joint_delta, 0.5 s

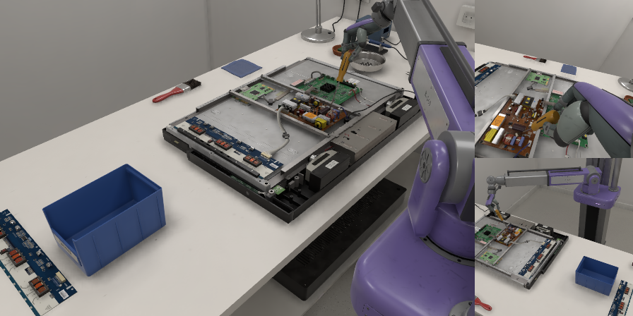R joints 53 92 294 38 -85 -35, 622 -530 1036, -4 45 -89, 98 -14 -12, 2, tips 17 31 122, 16 63 122, 7 32 70, -8 29 64, -17 30 57. Torso joints 689. Camera -45 626 1596, 57 -56 -59, -71 -70 -2

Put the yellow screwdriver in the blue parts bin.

R504500516501498497498t504532485i506468487m500500501r500500499l501500501
